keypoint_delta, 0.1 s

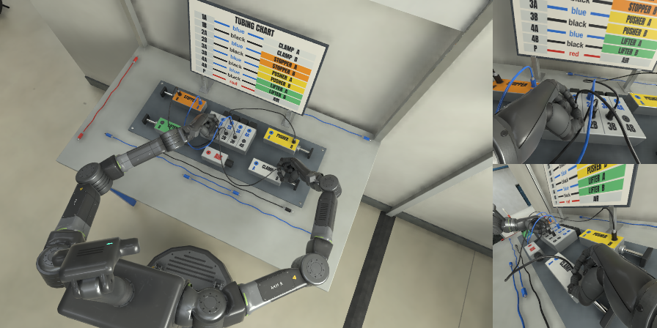R 125 1215 430, -81 58 -7, -9 -1 100, 1, tips 16 34 106, 19 56 107, 6 45 63, -11 44 55, -22 42 51. L -110 1210 620, 72 70 3, -9 13 -99, 0, tips 22 -36 106, 18 -57 108, 6 -46 63, -10 -43 56, -22 -42 51. Base. Camera 2094, 0 93 36, 100 0 0

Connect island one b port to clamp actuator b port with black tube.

R502513498499500507500500498t501518490i504482487m500500500r500500500l501500501 L500513498497503498498501507t498481488i504519487m500500499r500500500l500500500 B500500500
